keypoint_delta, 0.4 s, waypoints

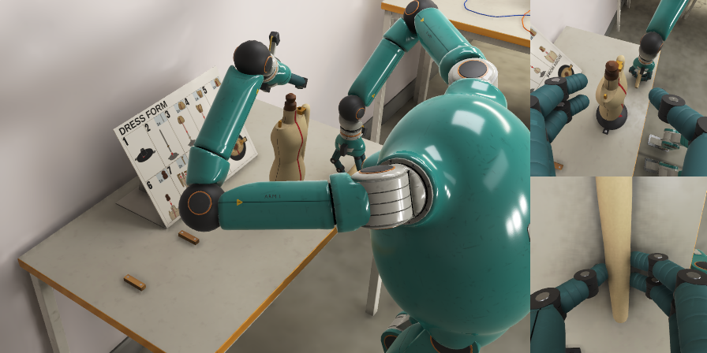R 241 1178 1563, 4 100 4, 83 -1 -56, 17, tips 0 -17 145, 12 17 147, -12 16 146. L 37 741 1335, 27 62 74, 94 0 -34, 59, tips 0 39 145, 12 -38 147, -12 -37 146. Base. Camera 1915, 0 60 80, 100 0 0

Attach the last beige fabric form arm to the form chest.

R495447485514501491490501507t500522489i500481492m500483494 L477518494523483497516506498t500500500i500500500m500500500 B500501500
